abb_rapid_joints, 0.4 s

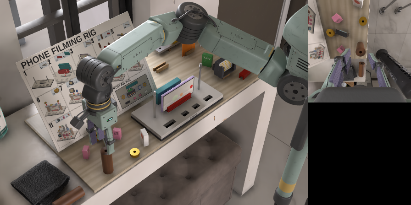R joints -23 110 -91 79 -70 93 11, 478 526 135, 0 0 -100, -100 -3 0, 50. Torso joints 613. Base. Camera -235 953 1039, 56 -48 -68, -65 -76 0
MoveAbsJ [-23.5,109.8,-91.1,78.7,-70.4,92.7,10.9], vmax, fine, tool0;
g_MoveTo 49.7;
Set_torso [612.6];
Set_base [0.0,0.0,0.0];

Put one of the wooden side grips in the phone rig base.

MoveAbsJ [-23.2,109.5,-91.3,79.5,-70.5,92.3,11.3], vmax, fine, tool0;
Set_base [-0.1,0.1,0.0];
